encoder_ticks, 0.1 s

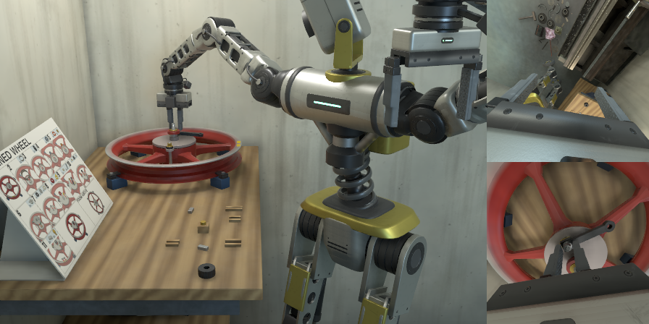R joints 22 120 -106 58 -10 60 54, -24 -750 142, -1 0 -100, -54 84 0, 21. L joints 161 60 -126 95 -55 115 -85, 340 350 433, 0 0 -100, 89 -46 0, 110. Torso joints 464. Base. Camera 1047 701 616, -66 -68 -32, -72 70 -1
2301,3410,840,2706,1939,2730,2664,21,3875,2732,619,3127,1417,3361,1075,110,464,0,0,2048

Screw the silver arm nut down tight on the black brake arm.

2366,3421,846,2708,1858,2735,2378,21,3875,2732,619,3127,1417,3361,1075,110,464,0,0,2048
